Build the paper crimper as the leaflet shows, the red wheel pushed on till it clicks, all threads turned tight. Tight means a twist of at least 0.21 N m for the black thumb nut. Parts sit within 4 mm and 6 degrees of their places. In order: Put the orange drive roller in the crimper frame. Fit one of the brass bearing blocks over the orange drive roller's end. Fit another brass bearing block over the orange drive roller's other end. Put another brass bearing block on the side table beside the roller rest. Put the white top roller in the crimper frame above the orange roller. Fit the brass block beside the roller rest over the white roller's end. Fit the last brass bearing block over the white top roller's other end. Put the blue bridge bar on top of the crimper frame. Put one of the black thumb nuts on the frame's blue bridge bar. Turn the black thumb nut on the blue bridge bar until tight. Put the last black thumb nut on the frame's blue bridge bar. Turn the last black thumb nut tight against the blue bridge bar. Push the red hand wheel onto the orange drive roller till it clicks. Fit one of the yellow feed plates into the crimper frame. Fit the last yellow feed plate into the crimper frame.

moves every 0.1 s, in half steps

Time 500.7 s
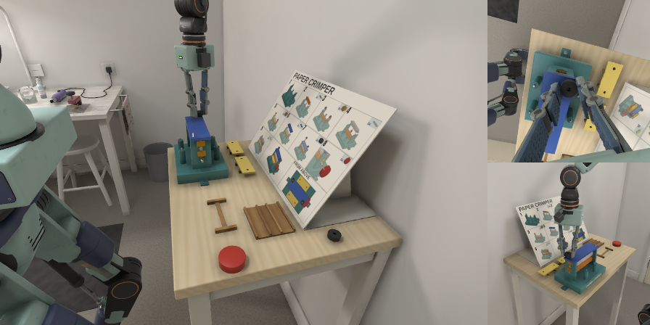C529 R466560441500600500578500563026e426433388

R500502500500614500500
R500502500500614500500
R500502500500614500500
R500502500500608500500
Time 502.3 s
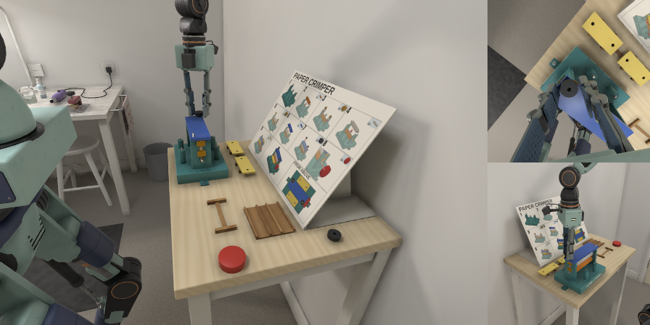C529 R466560441500600500598500478036e420433393

R500498500500396500500
R500500500500386500500
R500500500500384500500
R500500500500386500500
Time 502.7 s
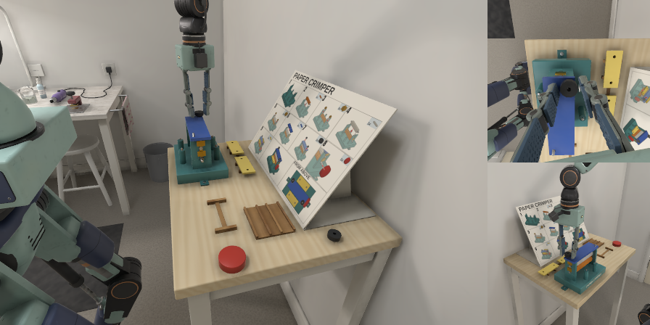C529 R466560441500600500580500560036e425433389

R500500500500384500500
R500500500500384500500
R500500500500384500500e531504478
R500500500499384502500
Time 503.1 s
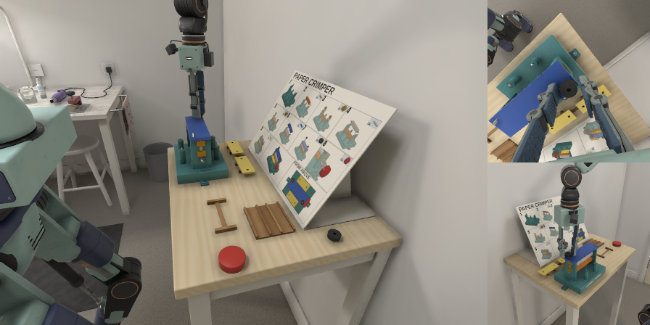C529 R466560442500600500504500600036e431433385

R501500498499384502500
R501502498500386500500
R500500500500384500500
R500500500500384500500
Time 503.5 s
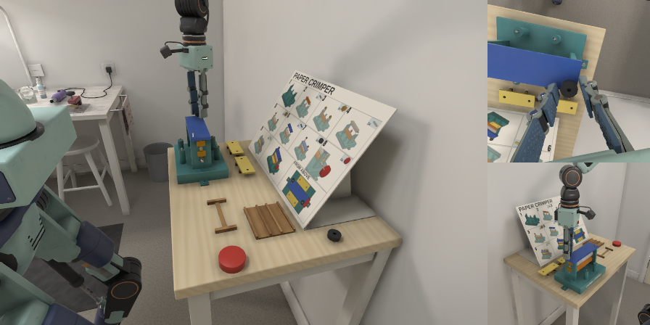C529 R466560441500600500426500567036e437434381

R500500500500386500500
R500502500500386500500
R500500500500386500500
R500500500500384500500
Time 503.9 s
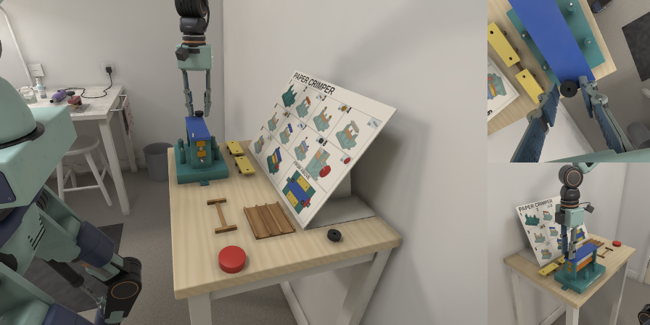C529 R466560441500600500401500485036e443436376

R500500500500384500500e536518475
R500500500500386500500
R502500501500386500500
R500500500500386500500
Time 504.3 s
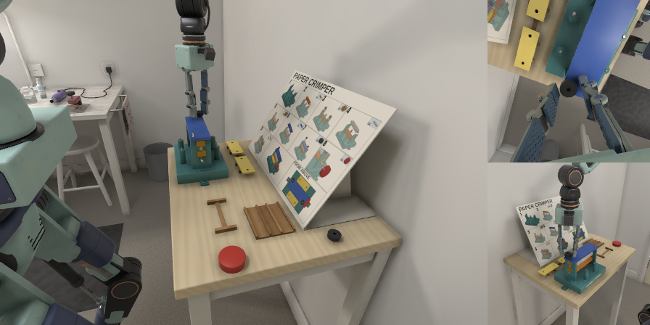C529 R466560441500600500448500414036e450440371

R500500500500412500486
R500502500500458500500
R500502500500490500500
R500500500
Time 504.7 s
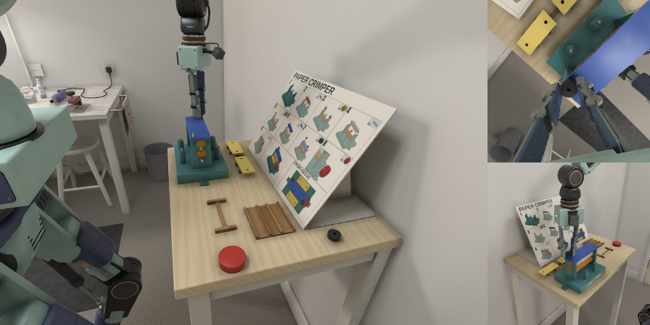C529 R466560442500600500476500403026e453442369

R500500500
hold
R500500500500526500495
R500500500500574500500
R500500500500606500500
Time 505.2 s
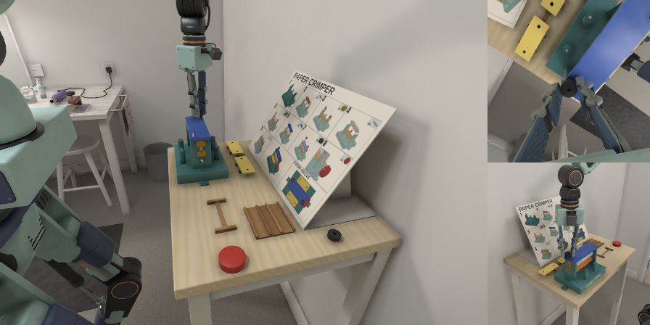C529 R466560441500600500451500413026e451441370

R500500500500614500500
R500500500500614500500
R500500500500614500500
R498500499500616500500
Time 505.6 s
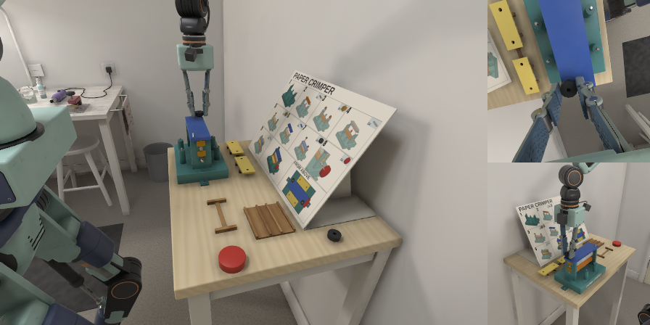C529 R466560441500600500402500481026e444437375

R498500499500616500500
R498500499499616502500e478494519
R500500500499614502500
R500500500500616500500
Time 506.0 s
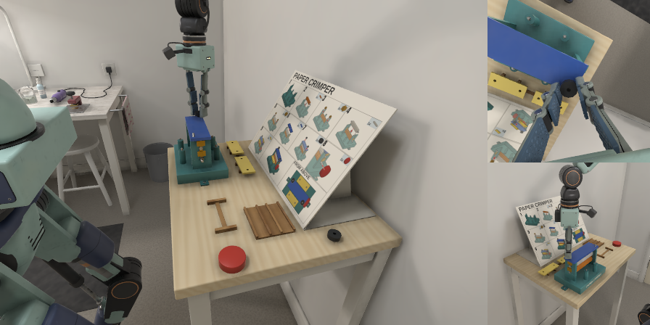C529 R466560441499600500423500564026e438435380

R498500499500614500500
R498500499500614500500
R499500502500614500500
R499500502498616499500
